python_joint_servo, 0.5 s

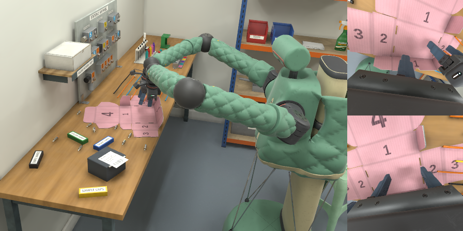R joints 104 42 -100 105 -92 77 -130, 817 -140 72, 26 6 -97, 24 -97 0, 80. L joints 118 29 -113 107 109 -60 85, 744 -20 107, 12 -24 -96, 22 -94 26, 0. Torso joints 457. Base. Camera 459 1755 990, 8 -88 -46, -99 -12 6
right.servo_j([1.809, 0.729, -1.741, 1.830, -1.613, 1.339, -2.271])
right.gripper.move(0.080)
left.servo_j([2.054, 0.510, -1.964, 1.861, 1.894, -1.055, 1.481])
left.gripper.move(0.000)
torso.move(0.457)
base.move(0.000, 0.000, 0.000)

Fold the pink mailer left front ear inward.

right.servo_j([1.749, 0.707, -1.774, 1.834, -1.676, 1.281, -2.232])
left.servo_j([2.101, 0.676, -2.024, 2.216, 1.542, -0.819, 1.809])
